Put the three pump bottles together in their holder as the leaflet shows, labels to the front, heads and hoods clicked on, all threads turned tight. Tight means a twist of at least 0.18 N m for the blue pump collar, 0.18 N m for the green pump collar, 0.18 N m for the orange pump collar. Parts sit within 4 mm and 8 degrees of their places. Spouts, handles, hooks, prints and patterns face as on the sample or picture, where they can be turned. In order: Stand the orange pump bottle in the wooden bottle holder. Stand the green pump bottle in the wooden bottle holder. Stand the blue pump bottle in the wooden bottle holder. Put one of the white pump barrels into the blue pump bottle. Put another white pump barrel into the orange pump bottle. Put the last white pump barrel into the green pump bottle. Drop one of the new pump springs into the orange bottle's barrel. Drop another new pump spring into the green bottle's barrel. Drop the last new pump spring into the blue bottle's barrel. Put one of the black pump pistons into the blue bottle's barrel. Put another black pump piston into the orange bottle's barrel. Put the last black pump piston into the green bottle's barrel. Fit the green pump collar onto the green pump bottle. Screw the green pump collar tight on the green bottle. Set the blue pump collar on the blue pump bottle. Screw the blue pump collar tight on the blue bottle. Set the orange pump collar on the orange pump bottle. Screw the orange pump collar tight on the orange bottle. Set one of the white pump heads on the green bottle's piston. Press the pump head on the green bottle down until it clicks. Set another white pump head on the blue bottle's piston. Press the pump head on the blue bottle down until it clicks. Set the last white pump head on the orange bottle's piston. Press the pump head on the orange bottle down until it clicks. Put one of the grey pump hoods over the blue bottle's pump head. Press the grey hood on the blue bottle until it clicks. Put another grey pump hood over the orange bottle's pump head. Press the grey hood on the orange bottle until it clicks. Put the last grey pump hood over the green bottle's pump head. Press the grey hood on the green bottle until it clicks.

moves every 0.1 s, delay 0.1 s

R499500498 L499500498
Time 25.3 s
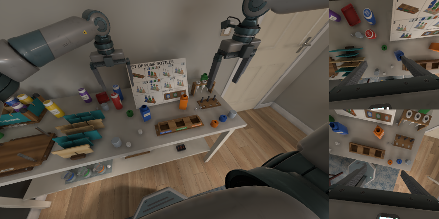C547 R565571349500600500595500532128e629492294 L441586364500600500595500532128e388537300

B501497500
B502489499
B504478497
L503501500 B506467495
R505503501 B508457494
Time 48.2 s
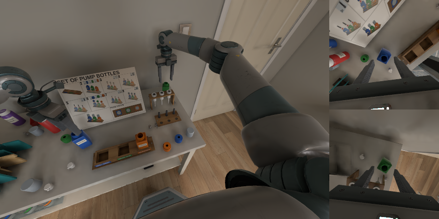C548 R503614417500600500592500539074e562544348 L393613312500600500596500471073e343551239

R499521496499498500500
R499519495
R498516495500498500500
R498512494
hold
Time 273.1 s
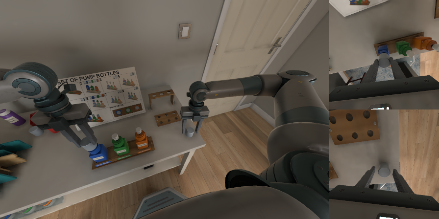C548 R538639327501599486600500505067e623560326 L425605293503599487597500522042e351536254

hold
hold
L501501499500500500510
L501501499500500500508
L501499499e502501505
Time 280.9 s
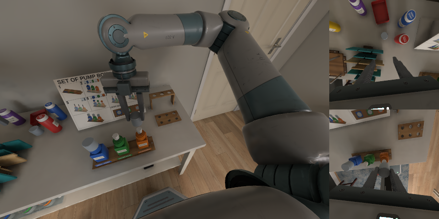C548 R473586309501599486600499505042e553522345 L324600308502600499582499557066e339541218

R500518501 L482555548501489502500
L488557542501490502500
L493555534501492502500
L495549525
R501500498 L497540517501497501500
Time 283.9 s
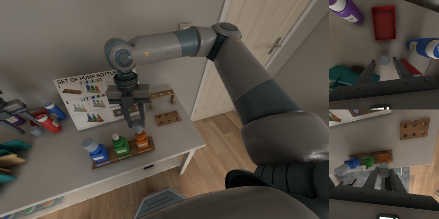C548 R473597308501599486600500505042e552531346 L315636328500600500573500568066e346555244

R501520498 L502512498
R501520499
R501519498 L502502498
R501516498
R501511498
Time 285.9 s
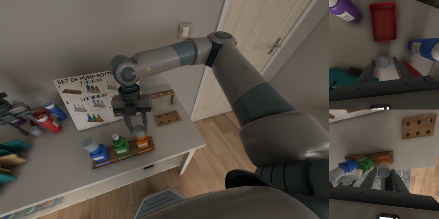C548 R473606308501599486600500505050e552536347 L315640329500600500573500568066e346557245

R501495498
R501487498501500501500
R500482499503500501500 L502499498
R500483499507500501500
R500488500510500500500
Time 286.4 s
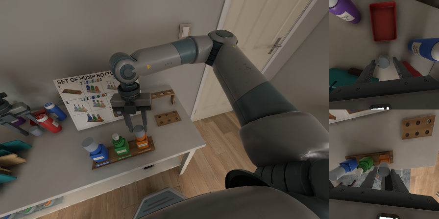C548 R473603308500599487600500505050e552534347 L315640329500600500573500568066e346557245

R500493500511500500500
R501497500510500500500
hold
hold
hold
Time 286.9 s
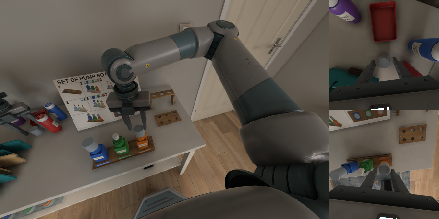C548 R473600309500600500600500505050e548527345 L315639329500600500573500568066e346557245

hold
R501500498500500501460
hold
hold
hold
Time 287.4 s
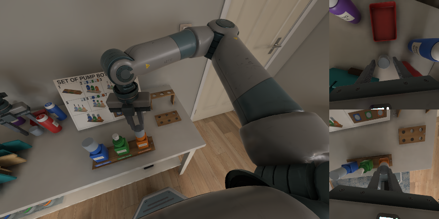C548 R473600309500600500600500505011e548527345 L315639329500600500573500568066e346557245

hold
R500504499
R500507498
R501511498
R501512498
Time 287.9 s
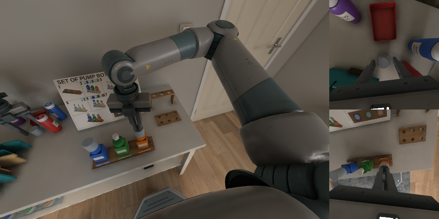C548 R473601309500600500600500505010e548528346 L315639329500600500573500568066e346557245

R501514498
R501517499
R501517499
hold
hold
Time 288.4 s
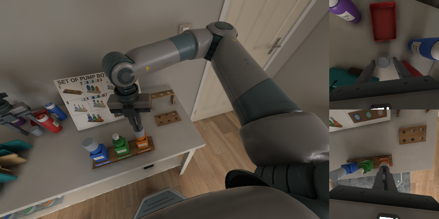C548 R472602309500600501600500505010e548529347 L315640330500600500573500568066e346557247

R501516498
R501512498e501511502
R501508498
R501503498
R501500498
R501499498500500500500
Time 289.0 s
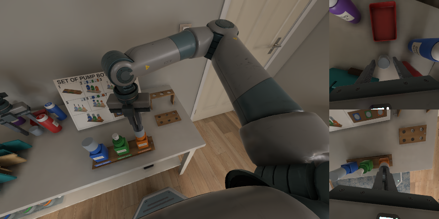C548 R473601309500600500600500505010e548527346 L315639329500600500573500568066e346557246

hold
hold
hold
hold
hold
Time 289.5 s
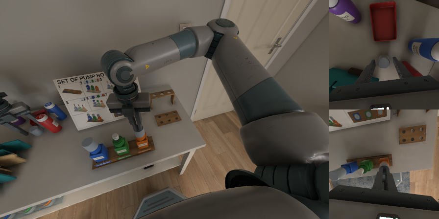C548 R473601308500600500600500505010e548527345 L315639329500600500573500568066e346556245

R501501499500500500540 L502500498500500500472
R501501499500500500540
R501501499500500500540
R501500498500500500538
hold
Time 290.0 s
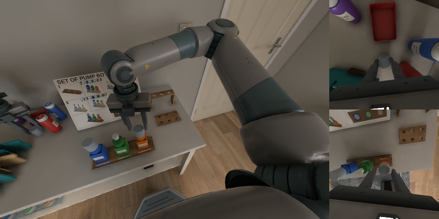C548 R473601309500600500600500505070e548527345 L315639329500600500573500568042e346557245

hold
R501499498 L502498498
R503490499500501500500 L503490497
R506478500500502500500 L504480496
R515463503500505501500 L506465489
R526452505500507501500 L509452481
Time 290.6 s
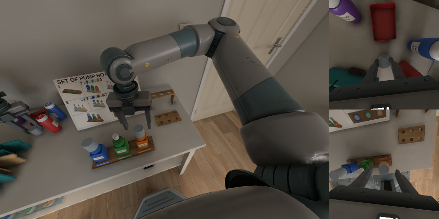C548 R474597309501600500600499504084e551524344 L316636329500600500573500568042e345554243

R537446508500509501500 L513444471
R545445510500510500500e552478492 L518440465
R549446512500511500500 L523440460
R550448513500510499500 L529442458
R550450511500510500500 L535446458e496483478
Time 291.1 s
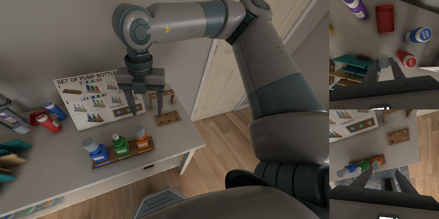C548 R488577313500600500600500492084e571512340 L321615318500600501573500568042e340546227

R548453509500509499500 L540449458e497484479
R540460506500507500500 L546452460e499484483
R530470504500505499500 L551456461
R519482502 L556460464
L560463466
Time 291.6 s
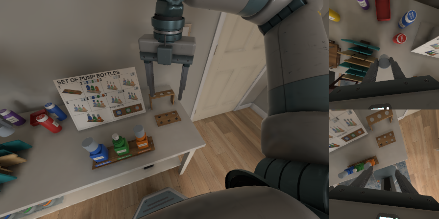C548 R503561317500600500598500482084e585508335 L335597304499600501573500568042e338541214

R504497499 L564467469
L568470472
L571473476
L573477479
L575480482e505482529
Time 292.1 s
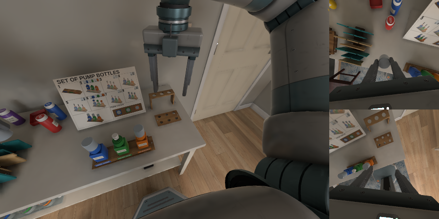C548 R505558317501600500598499481084e587506334 L361583292499600501573500568042e338536209

L576483485
R501500499500500501500 L578485489
L579487491
L580490495e515475555
L580491498
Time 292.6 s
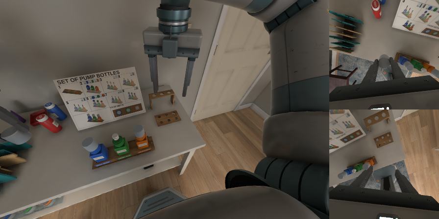C548 R505559317500600500598500481084e587507334 L387577288499600500573501568042e340531217

L580494500
L580495503
L581498506e533475572
L580500510e539475573
L580503514
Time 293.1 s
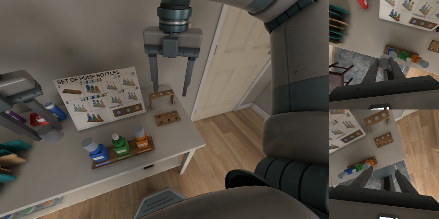C548 R505559317500600500598500481084e587507334 L419575289499600500573501568042e351516243

L577507517
L570514521
L559522523e540506561
L540531521e528517547
R499500497 L522537517e514526533
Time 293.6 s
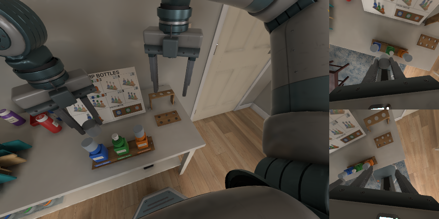C548 R505559317500600500598500481084e587507334 L445579296499600499573501568042e368511266

L508537512e503530521
L502533508
L500523504
hold
hold
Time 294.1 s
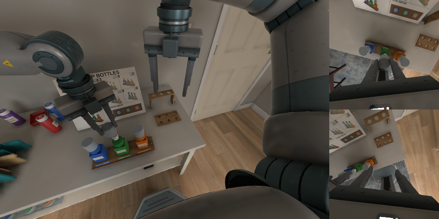C548 R505559317500600500598500481084e587507334 L448591301500600499573500568042e369517271

hold
hold
hold
hold
R499500498 L501500498
hold
hold
R499500498 L501500498
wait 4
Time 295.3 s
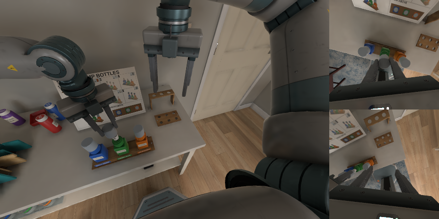C548 R505559317500600500598500481084e587507334 L448592301500600500573500568042e369517271

L502505499
L504511500
L504516500
L503519499
L502520499
L501521498
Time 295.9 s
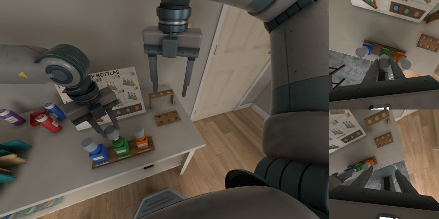C548 R505559317500600500598500481084e587507334 L448596301500600500573500568042e369520273

L501520498
L501520498
L501519499
L501516499e499516505
L501511499e498512503
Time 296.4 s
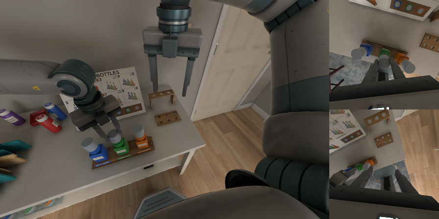C548 R505559317500600500598500481084e587507334 L448605301500600500573500568042e369526275

hold
L502505498
hold
hold
hold
L502505498500500500510
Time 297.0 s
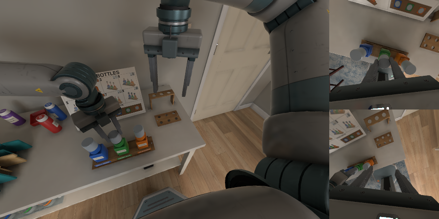C548 R505559317500600500598500481084e587507334 L448605301500600500573500568042e369526275

L502505498500500500508
hold
hold
L501498498
L501491498
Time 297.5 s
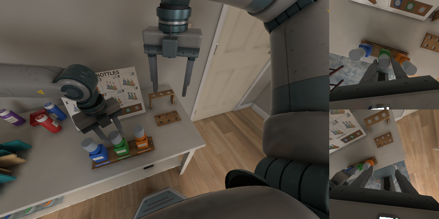C548 R505559317500600500598500481084e587507334 L448606301500600500573500568050e369526275

L501484499
L501480499
L502480498
L501486498
L501492497
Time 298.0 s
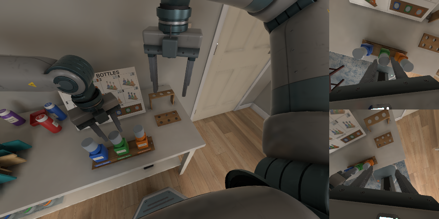C548 R505559317500600500598500481084e587507334 L448600301500600500573500568050e369523274

L501497498
hold
hold
L502500499500500500460
hold
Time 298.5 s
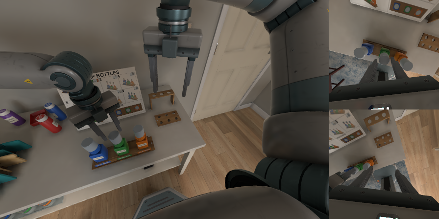C548 R505559317500600500598500481084e587507334 L448599301500600500573500568032e369522273

hold
hold
L501501498
L501505498
L501509498
L501512498
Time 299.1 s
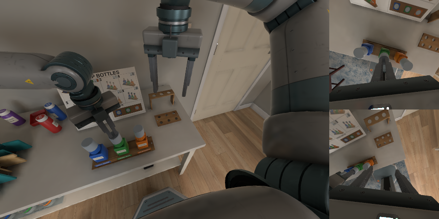C548 R505559317500600500598500481084e587507334 L448600301500600500573500568009e369523274

L501514499
L501514499
L501517499
L501517499500500500500
hold
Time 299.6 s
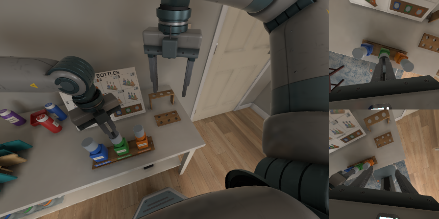C548 R505559317500600500598500481084e586507335 L448602301500600500573500568009e369524275

hold
hold
L500512499e500511503
L501507499
L501503499
L501500499
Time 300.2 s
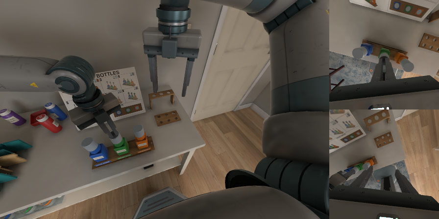C548 R505559318500600500598500481084e586507335 L448601301500600500573500568009e369524275

L501499499
L501499498
hold
hold
hold
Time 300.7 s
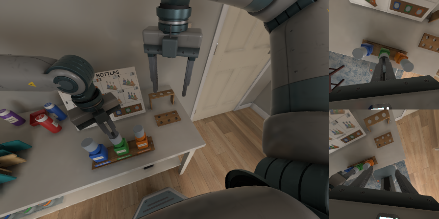C548 R505559317500600500598500481084e587507334 L448601301500600500573500568009e369523274

hold
L500490497500500500540
L497477494500499500540
L492462485500499500540
L486451475500498500540e484480472
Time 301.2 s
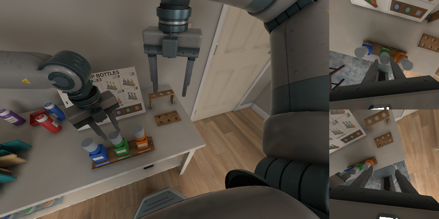C548 R505559317500600500598500481084e587507334 L447595299500600500573500568051e368520271

L480446466500497500533e480477462
L476444460500497500500e478478456
L474445457500497500500e476482452
L472447455500497500500e475487450
L471450455499496500500e476492450
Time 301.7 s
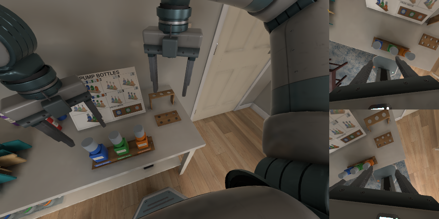C548 R505559317500600500598500481084e587507334 L439576287500600501570499571084e362510257

L471454456499496500500e478496452
L475462463499496500500
L482471471
L489482482
hold
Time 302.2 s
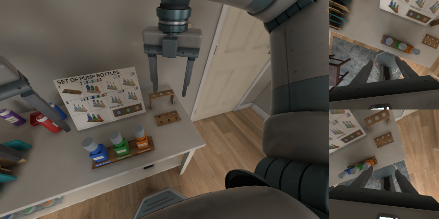C548 R505559317500600500598500481084e587507335 L429561273500600501567499574084e354505237

hold
hold
hold
hold
hold
